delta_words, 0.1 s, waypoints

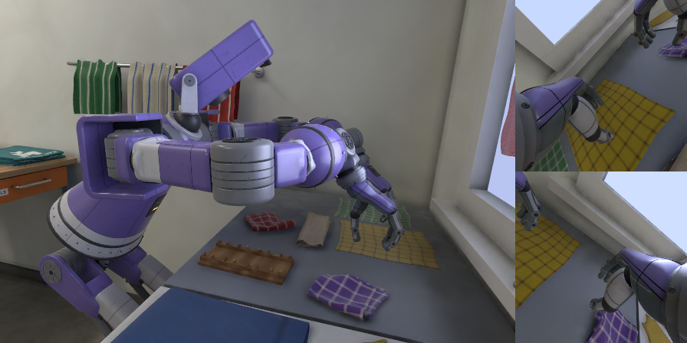R 272 287 691, -1 100 0, 96 1 -28, 45, tips 15 17 124, 21 77 125, 4 77 125, -13 78 121. L 340 296 892, 0 100 0, -76 0 65, 55, tips 15 -11 124, 22 -82 125, 4 -82 125, -12 -82 122. Base. Camera 1157, 1 21 98, 100 -6 0

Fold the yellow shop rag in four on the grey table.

R right 30 away 30 tipaway 0 open 1t500500500m500500500r500500500 L right 20 away 30 ccw 8 close 1t500500500i499500500m500500500r500500500 B500500500
